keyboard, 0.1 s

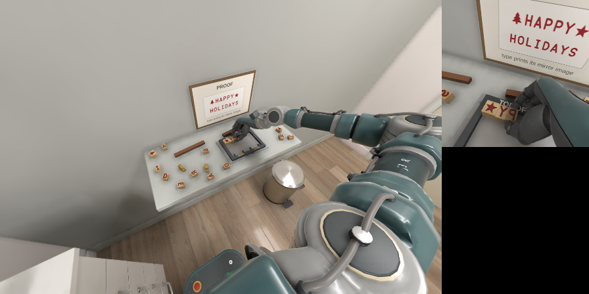R 67 503 483, -45 87 -21, -44 -1 90, 10, tips 15 30 124, 16 65 125, 6 44 63, -10 42 56, -22 42 51. Camera 1385, 0 77 64, 100 0 0

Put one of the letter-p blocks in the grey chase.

> x10 thumb -1 -5 1 index -1 5 1
